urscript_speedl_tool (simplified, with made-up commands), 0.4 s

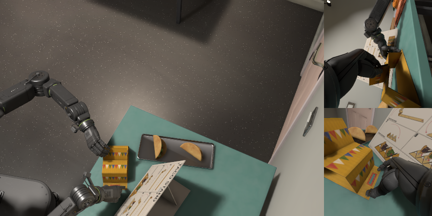R -191 1580 538, 0 91 42, 100 0 0, 43, tips 15 1 105, 14 76 106, 5 37 61, -8 34 54, -18 33 49. L -231 1511 667, 69 63 -35, 0 49 87, 1, tips 13 -40 103, 17 -54 104, 3 -53 104, -10 -53 101, -23 -53 92. Base. Camera 1592, 0 87 50, 100 0 0

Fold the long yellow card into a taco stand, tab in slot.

right: speedl(in_tool([0.000, 0.000, 0.000, 0.00, 0.00, 0.00]), a=5)
right: rq_move(131)
right: set_thumb([0.000, 0.000, 0.000])
right: set_index([0.000, 0.000, 0.000])
right: set_middle([0.000, 0.000, 0.000])
right: set_ring([0.000, 0.000, 0.000])
right: set_little([0.000, 0.000, 0.000])
left: speedl(in_tool([0.015, -0.030, 0.015, -0.03, 0.00, 0.04]), a=5)
left: rq_move(255)
left: set_thumb([0.000, 0.000, 0.000])
left: set_index([0.000, 0.000, 0.000])
left: set_middle([0.000, 0.000, 0.000])
left: set_ring([0.000, 0.000, 0.000])
left: set_little([0.000, 0.000, 0.000])
set_base([0.000, 0.000, 0.000])
